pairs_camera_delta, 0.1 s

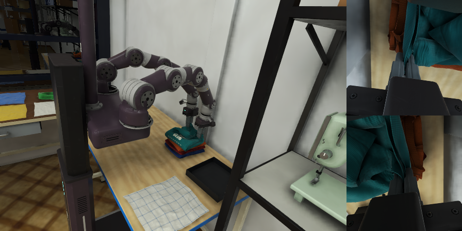R 166 125 1256, -17 89 43, 83 -11 55, 7. L 103 61 1344, -10 93 36, -83 12 -55, 7. Base. Camera 711, 11 -91 -41

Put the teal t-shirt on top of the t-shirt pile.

R: position x=+0 y=+0 z=+0 grip=-1 | L: position x=+0 y=+0 z=+0 grip=+1 | base forward=+0 left=+0 turn_left=+0.0
